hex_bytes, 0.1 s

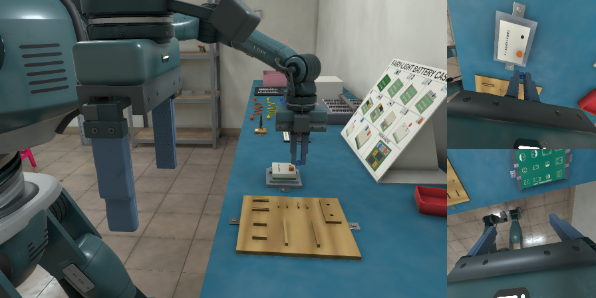R -70 127 283, 0 100 0, -11 0 -99, 110. L 170 295 765, 0 100 -1, 99 0 -12, 11. Base. Camera 1172, -1 33 94, 100 2 0

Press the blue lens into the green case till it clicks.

8008008008008008000008C47D281C800800800F11800800800
